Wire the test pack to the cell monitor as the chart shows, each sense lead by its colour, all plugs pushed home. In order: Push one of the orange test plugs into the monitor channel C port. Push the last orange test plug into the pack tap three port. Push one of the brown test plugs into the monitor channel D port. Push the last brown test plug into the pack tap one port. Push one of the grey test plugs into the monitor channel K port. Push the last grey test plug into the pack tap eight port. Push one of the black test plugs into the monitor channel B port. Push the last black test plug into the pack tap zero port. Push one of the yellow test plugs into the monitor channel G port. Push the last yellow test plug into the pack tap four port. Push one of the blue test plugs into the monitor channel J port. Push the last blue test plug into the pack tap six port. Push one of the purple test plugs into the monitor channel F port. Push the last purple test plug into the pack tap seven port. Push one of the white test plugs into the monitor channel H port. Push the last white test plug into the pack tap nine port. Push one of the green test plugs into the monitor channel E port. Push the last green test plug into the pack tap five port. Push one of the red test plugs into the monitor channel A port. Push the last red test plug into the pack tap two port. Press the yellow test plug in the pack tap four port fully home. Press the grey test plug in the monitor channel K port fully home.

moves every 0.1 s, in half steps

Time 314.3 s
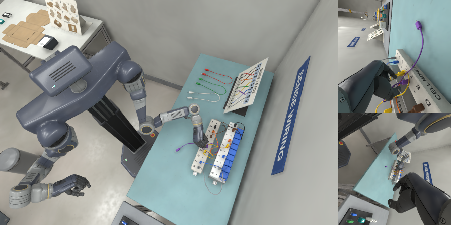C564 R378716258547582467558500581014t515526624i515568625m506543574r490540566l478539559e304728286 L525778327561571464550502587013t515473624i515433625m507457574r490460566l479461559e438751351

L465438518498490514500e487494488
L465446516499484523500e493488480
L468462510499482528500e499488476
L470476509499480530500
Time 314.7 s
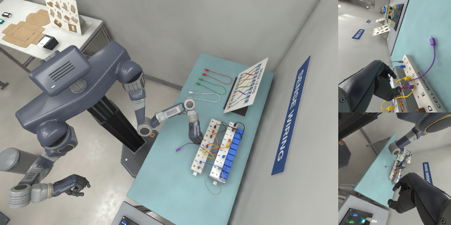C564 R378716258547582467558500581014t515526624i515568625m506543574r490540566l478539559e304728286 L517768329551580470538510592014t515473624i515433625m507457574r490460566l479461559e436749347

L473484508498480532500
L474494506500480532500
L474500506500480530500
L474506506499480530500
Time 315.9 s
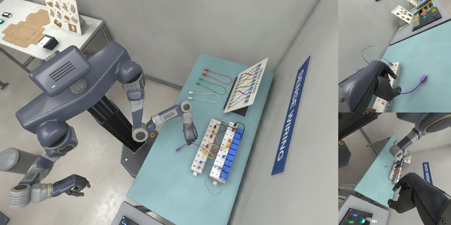C564 R378716258547582467558500581014t515526624i515568625m506543574r490540566l478539559e304728286 L499777331498598481482518597014t515473624i515433625m507457574r490460566l479461559e431742337

L480528501499482530500
L482528501499480530500
L482528501501480529500e505486483
L485528500501480529500
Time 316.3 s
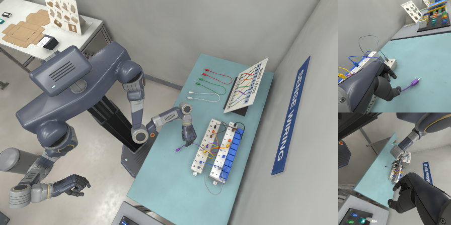C564 R378716258547582467558500581014t515526624i515568625m506543574r490540566l478539559e304728286 L494784331479596479464512593014t515473624i515433625m507457574r490460566l479461559e432740334

L487528499499480530500
L487528499499480530500
L489526500499482528500
L491520501499486523500
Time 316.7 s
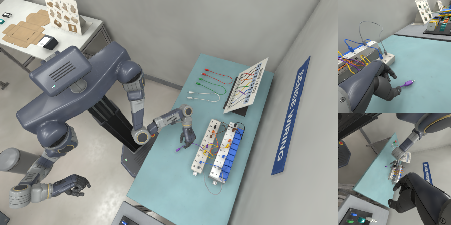C564 R378716258547582467558500581014t515526624i515568625m506543574r490540566l478539559e304728285 L491789330462589475450503586014t515473624i515433625m507457574r490460566l479461559e434738332

L496514500499490517500
L497508501501494509500
hold
hold
hold
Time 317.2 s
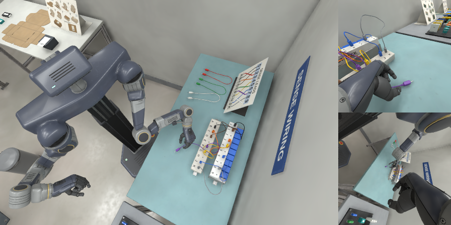C564 R378716258547582467558500581014t515526624i515568625m506543574r490540566l478539559e304728286 L490791329457586473446499584014t515473624i515433625m507457574r490460566l479461559e435738331

hold
hold
L500500504
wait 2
L501498503
hold
L499500502
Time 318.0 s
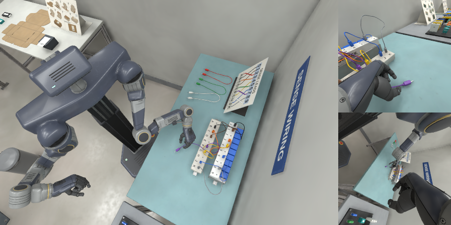C564 R378716258547582467558500581014t515526624i515568625m506543574r490540566l478539559e304728286 L490791330458587473446500584014t515473624i515433625m507457574r490460566l479461559e435738331

L489502495
L479506489
L472512484
L470518483498498499500
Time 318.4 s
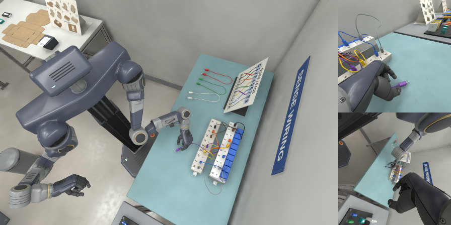C564 R378716258547582467558500581014t515526624i515568625m506543574r490540566l478539559e304728286 L485793327458587473446500584014t515473624i515433625m507457574r490460566l479461559e431737330

L479528489
L488536497e496498500
L496532500
L501520503
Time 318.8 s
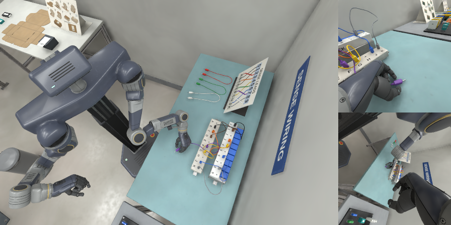C564 R378716258547582467558500581014t515526624i515568625m506543574r490540566l478539559e304728286 L483799325458586472445500584014t516473624i515433625m507457574r490460566l479461559e429736330

L501508503
hold
Lt499497500i500503500
Li500504500
Lt499496500
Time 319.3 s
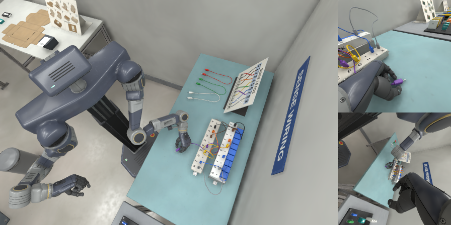C564 R378716258547582467558500581014t515526624i515568625m506543574r490540566l478539559e304728286 L483799325458586472445500584012t516472624i516434625m507457574r490460566l479461559e429736330

Li500505500
Lt498497500
Lt498497500i500505500
Lt498497500i500506500
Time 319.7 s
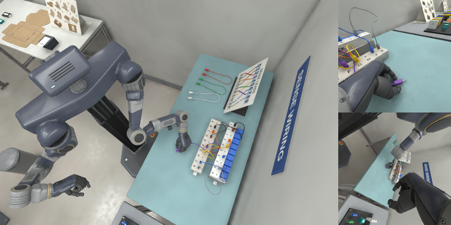C564 R378716258547582467558500581014t515526624i515568625m506543574r490540566l478539559e304728286 L483799325458586472445501584008t516470624i516437626m507457574r490460566l479461559e429736330

Lt499496500i501506500
Lt499496500i501506500
Lt499495500i501507499
Lt499493498i501509497r500500499
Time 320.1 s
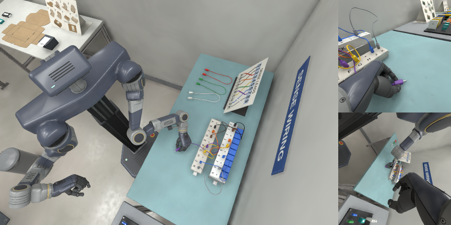C564 R378716258547582467558500581014t515526624i515568625m506543574r490540566l478539559e304728286 L483799325458586472445501584003t517467625i516442627m507457574r490460566l479461559e429736330

Lt500484494i502517493m500500497r500500497l500500497
Lt501477491i504523489l501500497
Lt501477491i504521490m500500497r500500497
Li504522490m500500497r500500497l501499498
